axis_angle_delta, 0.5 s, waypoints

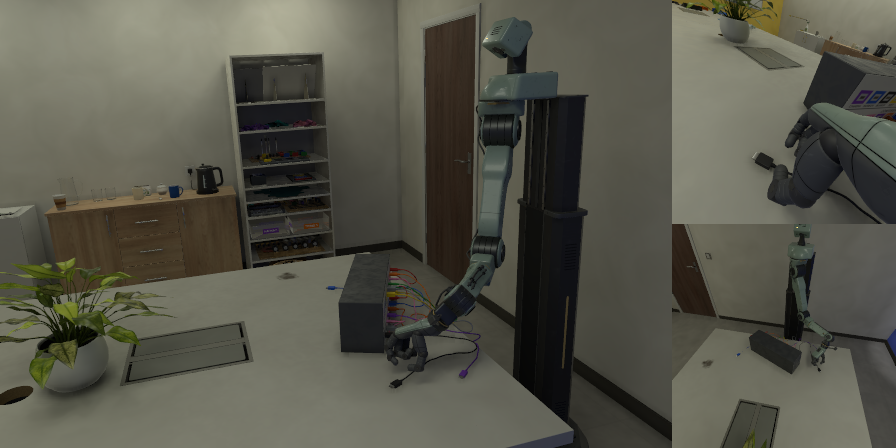R 545 347 789, 29 21 -93, 58 -81 0, 20, tips 22 29 129, 23 83 130, 8 52 90, -13 49 79. Base. Camera 927 1598 1574, -16 -95 -26, -98 18 -5

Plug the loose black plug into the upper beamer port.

position: 2.2 1.5 -3.3; rotation: -0.01 0.02 1.00 9.8; gripper: 1.9; thumb: 0.0 0.0 0.0; index: 0.0 -0.1 0.0; middle: 0.0 0.0 0.0; ring: 0.0 0.0 -0.1
base: 0.0 0.0 0.0
